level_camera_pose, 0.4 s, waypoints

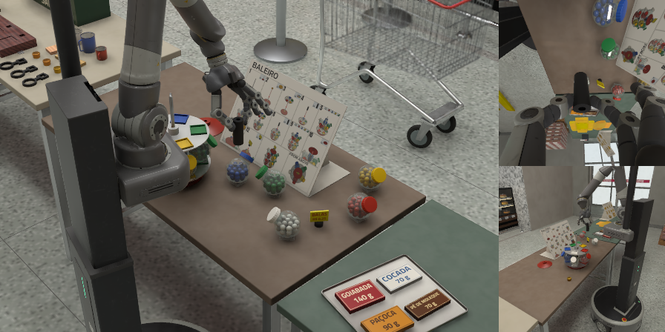R -47 1172 1891, 30 90 -31, 79 -4 61, 24, tips 0 -25 176, 30 94 176, 0 22 178, -30 95 176. Base. Camera 1493, -1 58 82, 100 1 0
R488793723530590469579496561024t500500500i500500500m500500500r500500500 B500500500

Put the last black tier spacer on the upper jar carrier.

R460776747529590469579496561010t500515494m500478491
